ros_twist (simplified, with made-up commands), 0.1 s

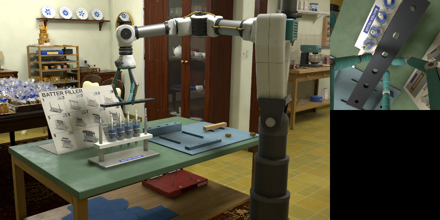R 640 -62 235, -3 1 -100, 91 -41 -3, 36, tips 0 -35 199, 15 12 198, -15 12 198. Base. Camera -200 1322 507, 42 -89 -19, -90 -43 0

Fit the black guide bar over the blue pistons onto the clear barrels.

twist: {linear: {x: 0.028, y: 0.124, z: -0.034}, angular: {x: 0.00, y: 0.00, z: 0.00}}
gripper: {position: 0.021}
thumb: {thumb_x: 0.000, thumb_y: 0.000, thumb_z: 0.000}
index: {index_x: 0.000, index_y: 0.000, index_z: 0.000}
middle: {middle_x: 0.000, middle_y: 0.000, middle_z: 0.000}
cmd_vel: {linear: {x: 0.000, y: 0.000}, angular: {z: 0.00}}
